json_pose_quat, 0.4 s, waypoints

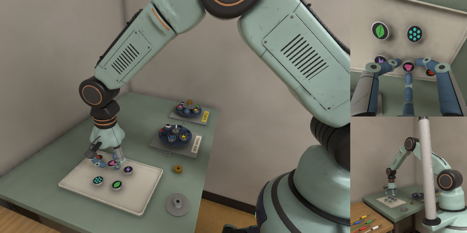R 519 149 27, 1 0 -100, 99 -16 1, 36, tips 0 -26 146, 23 13 146, -23 13 146. Base. Camera 171 424 456, 38 -77 -51, -88 -47 7
{"arm": {"position": [0.519, 0.149, 0.027], "rotation": [0.002, 0.760, 0.649, 0.003], "gripper": 0.036, "thumb": [0.000, -0.026, 0.146], "index": [0.023, 0.013, 0.146], "middle": [-0.023, 0.013, 0.146]}, "base": [0.000, 0.000, 0.000]}

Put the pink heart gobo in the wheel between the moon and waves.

{"arm": {"position": [0.519, 0.149, 0.023], "gripper": 0.031, "thumb": [0.000, -0.021, 0.146], "index": [0.019, 0.011, 0.146], "middle": [-0.019, 0.011, 0.146]}, "base": [-0.001, 0.000, 0.000]}
